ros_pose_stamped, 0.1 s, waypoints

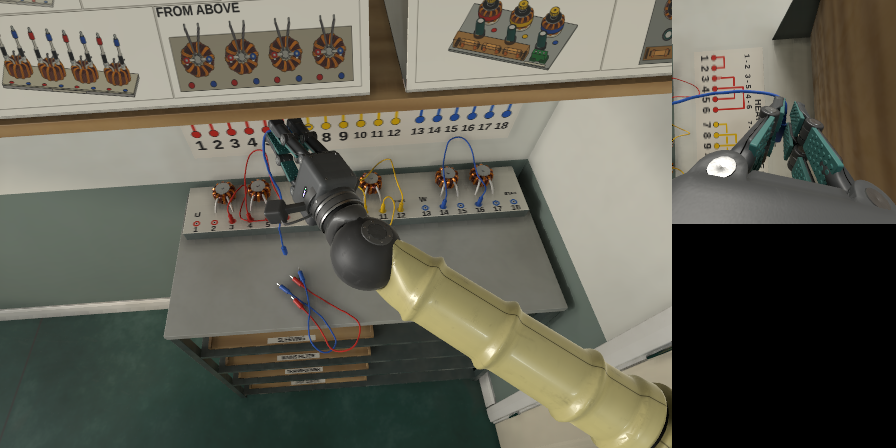R 711 -65 539, 77 64 -2, 23 -26 94, 11. Base. Camera 302 -233 965, 53 13 -84, 20 -98 -3
pose: {position: {x: 0.7107, y: -0.0648, z: 0.5391}, orientation: {x: 0.412, y: 0.581, z: 0.678, w: 0.182}}
gripper: {position: 0.0109}
base: {forward: 0.0000, left: 0.0000, turn_left: 0.000}

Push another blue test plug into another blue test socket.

pose: {position: {x: 0.7110, y: -0.0654, z: 0.5389}, orientation: {x: 0.411, y: 0.581, z: 0.678, w: 0.185}}
gripper: {position: 0.0070}
base: {forward: 0.0001, left: 0.0000, turn_left: 0.000}
